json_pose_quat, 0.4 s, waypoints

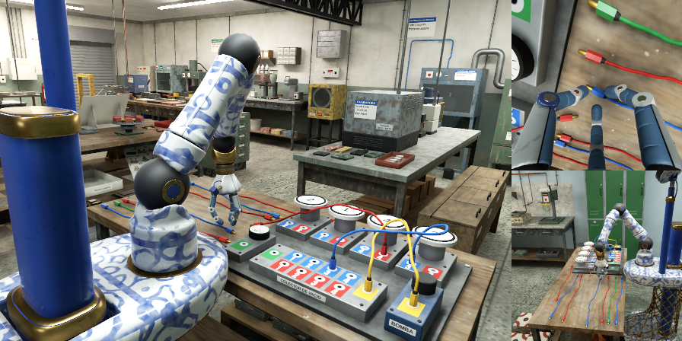R 398 138 908, -1 -11 -99, 13 99 -11, 29, tips 0 -23 147, 19 11 147, -19 11 147. Base. Camera -372 -608 1363, 74 62 -26, 64 -76 3
{"arm": {"position": [0.398, 0.138, 0.908], "rotation": [0.004, -0.063, -0.997, 0.054], "gripper": 0.029, "thumb": [0.000, -0.023, 0.147], "index": [0.019, 0.011, 0.147], "middle": [-0.019, 0.011, 0.147]}, "base": [0.000, 0.000, 0.000]}

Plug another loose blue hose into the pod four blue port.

{"arm": {"rotation": [0.003, -0.064, -0.997, 0.053], "index": [0.019, 0.012, 0.147]}, "base": [0.000, 0.002, 0.000]}
